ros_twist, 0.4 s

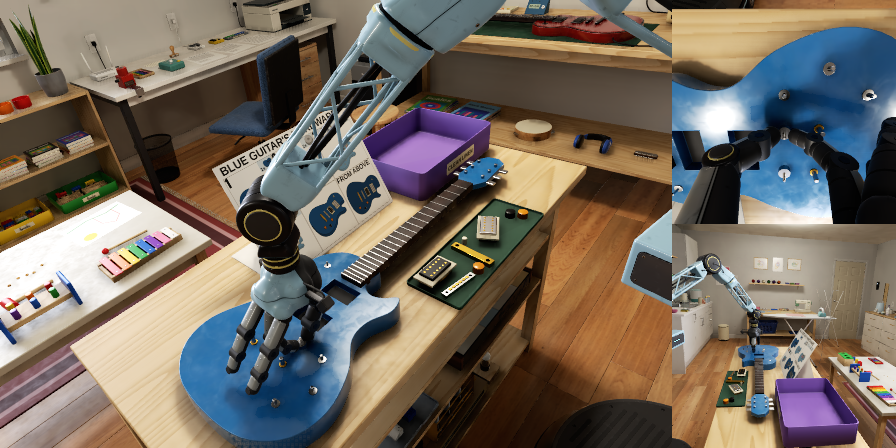R 519 595 68, 0 1 -100, -13 99 0, 9, tips 0 -17 176, 30 123 158, 0 16 177, -30 122 159. Camera -12 812 698, 70 -43 -57, -59 -80 -12

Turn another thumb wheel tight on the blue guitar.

twist: {linear: {x: 0.000, y: -0.001, z: 0.000}, angular: {x: 0.01, y: 0.00, z: -1.90}}
gripper: {position: 0.000}
thumb: {thumb_x: 0.000, thumb_y: 0.000, thumb_z: 0.000}
index: {index_x: 0.000, index_y: -0.016, index_z: 0.012}
middle: {middle_x: 0.000, middle_y: 0.000, middle_z: 0.000}
ring: {ring_x: 0.000, ring_y: -0.011, ring_z: 0.009}
